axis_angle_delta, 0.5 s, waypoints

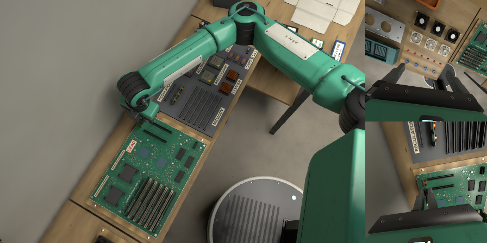R 620 -207 70, 1 0 -100, -97 22 -1, 10. L 511 333 224, 0 0 -100, 0 -100 0, 110. Base. Camera 399 97 981, 10 -33 -94, -96 -27 0

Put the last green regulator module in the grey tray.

right position: -3.8 -12.9 -0.4; rotation: -0.32 0.93 -0.17 0.3; gripper: 0.0
left position: 0.0 -0.1 0.0; rotation: 0.79 -0.61 0.04 0.1
base: 0.0 0.0 0.0
